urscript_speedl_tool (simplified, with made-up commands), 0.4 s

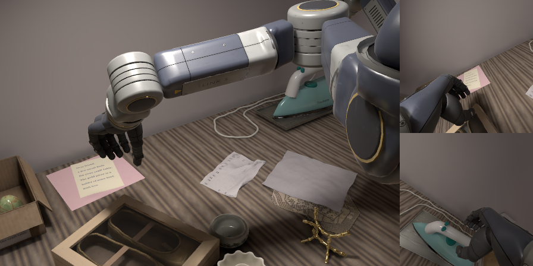R 343 376 1103, -1 100 0, -53 0 85, 52, tips 15 13 124, 21 80 126, 4 81 126, -12 81 121, -28 83 110. L -143 403 610, 8 99 13, 67 4 -74, 31, tips 15 -24 124, 21 -70 125, 4 -70 126, -12 -71 122, -27 -73 109. Camera 572, -1 51 86, 100 2 0

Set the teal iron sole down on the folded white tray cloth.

right: speedl(in_tool([0.000, 0.000, 0.000, 0.00, 0.00, 0.00]), a=5)
right: rq_move(118)
right: set_thumb([0.000, 0.000, 0.000])
right: set_index([0.000, 0.000, 0.000])
right: set_middle([0.000, 0.000, 0.000])
right: set_ring([0.000, 0.000, 0.000])
right: set_little([0.000, 0.000, 0.000])
left: speedl(in_tool([0.000, 0.000, 0.000, 0.00, 0.00, 0.00]), a=5)
left: rq_move(172)
left: set_thumb([0.000, 0.000, 0.000])
left: set_index([0.000, 0.000, 0.000])
left: set_middle([0.000, 0.000, 0.000])
left: set_ring([0.000, 0.000, 0.000])
left: set_little([0.000, 0.000, 0.000])
